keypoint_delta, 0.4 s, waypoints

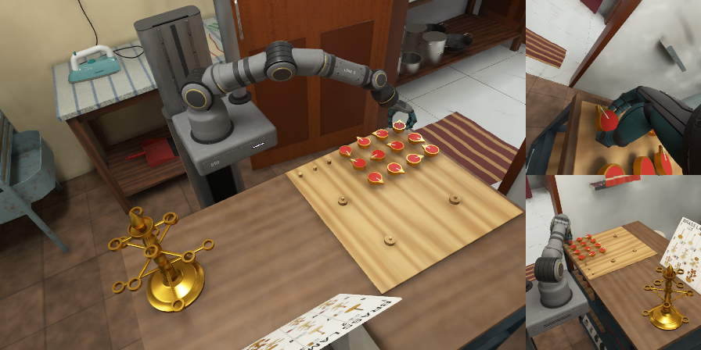R 379 794 966, 0 100 0, 99 0 -14, 38, tips 12 12 104, 18 64 106, 4 63 105. Base. Camera 830, -9 71 70, 99 12 0

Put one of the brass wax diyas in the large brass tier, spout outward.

R500501500517500498482500503t501517498i499490499m500496499 B500500500
